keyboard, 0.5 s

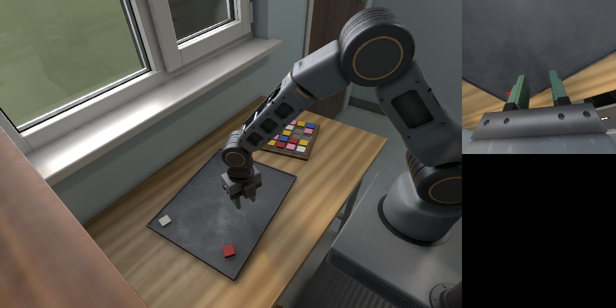R -21 608 478, 0 100 0, 88 0 47, 37. Base. Camera 689, -6 67 74, 100 9 0

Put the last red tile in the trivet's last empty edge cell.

> a37 f13 s94 e8
